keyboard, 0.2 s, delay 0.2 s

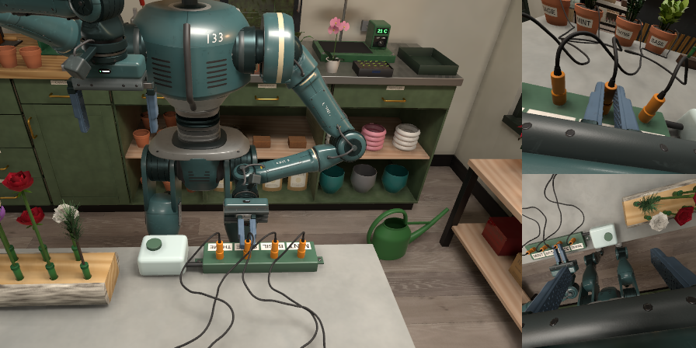R -240 333 633, 0 100 0, -100 0 -6, 110. L -5 667 689, 7 24 -97, -100 -2 -8, 14. Base. Camera 1562, 2 56 83, 100 -4 0

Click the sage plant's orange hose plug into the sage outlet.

L> a1 r5 s1 k1 x14
